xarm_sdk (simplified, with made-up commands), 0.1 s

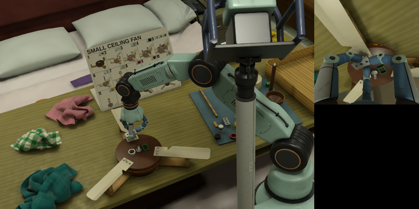R 466 367 96, 0 0 -100, -88 -48 0, 21, tips 0 -20 133, 12 7 130, -18 11 133. Base. Camera -707 728 1290, 70 -28 -65, -42 -91 -6
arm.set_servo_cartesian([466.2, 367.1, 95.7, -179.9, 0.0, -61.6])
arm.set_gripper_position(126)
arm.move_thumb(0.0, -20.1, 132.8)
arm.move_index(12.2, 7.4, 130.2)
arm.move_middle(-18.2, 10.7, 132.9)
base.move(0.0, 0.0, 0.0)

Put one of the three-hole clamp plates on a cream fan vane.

arm.set_servo_cartesian([466.8, 364.9, 92.7, -180.1, 2.1, -62.3])
arm.set_gripper_position(38)
arm.move_thumb(0.0, -14.9, 129.5)
arm.move_index(11.2, 6.6, 129.4)
arm.move_middle(-12.8, 3.1, 128.7)
base.move(-0.2, -0.1, 0.0)
